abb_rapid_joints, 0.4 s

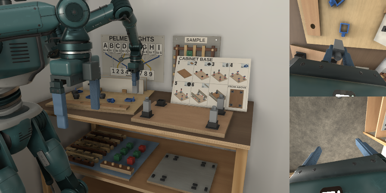R joints 100 48 -90 90 -83 98 -138, 502 -264 273, 0 0 -100, 0 100 0, 110. L joints 117 18 119 101 65 51 75, 273 579 131, -1 0 -100, 5 100 0, 29. Torso joints 424. Base. Camera 820 -694 462, -35 89 -29, 93 36 0
T_ROB_R: MoveAbsJ [100.3,48.4,-90.2,89.7,-83.2,97.6,-138.2], vmax, fine, tool0;
T_ROB_R: g_MoveTo 110.0;
T_ROB_L: MoveAbsJ [117.0,18.3,119.3,100.5,64.6,50.9,74.9], vmax, fine, tool0;
T_ROB_L: g_MoveTo 29.2;
Set_torso [424.4];
Set_base [0.0,0.0,0.0];

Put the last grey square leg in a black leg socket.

T_ROB_R: MoveAbsJ [100.3,48.4,-90.1,89.7,-83.1,97.6,-138.2], vmax, fine, tool0;
T_ROB_L: MoveAbsJ [108.7,14.2,122.9,81.2,62.2,58.5,94.4], vmax, fine, tool0;
T_ROB_L: g_MoveTo 20.2;
Set_base [0.1,0.0,0.0];
